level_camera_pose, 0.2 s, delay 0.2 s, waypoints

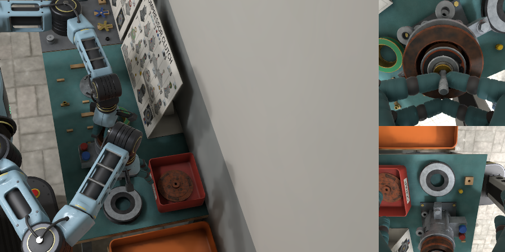R -11 1317 686, 0 100 0, -96 0 -27, 112, tips 19 -76 125, 19 77 125, -19 76 125, -19 -77 125. L -71 1390 893, 0 100 0, -24 0 -97, 2, tips 19 10 105, 19 -8 102, -19 -4 108, -19 5 109. Base. Camera 1553, 11 82 55, 99 -13 0
R497829421500600500404500473112t500500500i500500500m500500500r500500500 L482848473500600500476500403002t500500500i500500500m500500500r500500500 B500500500

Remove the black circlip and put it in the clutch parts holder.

Ri500501499m500500499r500499499 L482847473500600500476500403000t500493495i500508495m500521483r500479483 B501499500
